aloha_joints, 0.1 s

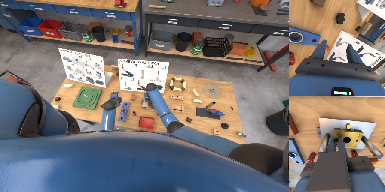R joints -32 16 70 0 -86 17, 463 24 63, 0 0 -100, 26 -97 0, 14. L joints 11 -24 116 0 -52 -80, 422 282 136, 63 12 -77, 71 31 63, 65. Torso joints 838. Base. Camera 92 10 923, 43 7 -90, 17 -99 0
[0.189, -0.419, 2.018, -0.004, -0.904, -1.392, 0.69, -0.561, 0.283, 1.221, -0.001, -1.504, 0.297, 0.15, 0.838, 0.000, 0.000, 0.000]

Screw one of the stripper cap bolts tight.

[0.188, -0.419, 2.019, -0.006, -0.904, -1.390, 0.69, -0.552, 0.282, 1.223, 0.001, -1.504, -0.215, 0.15, 0.838, 0.000, 0.000, 0.000]
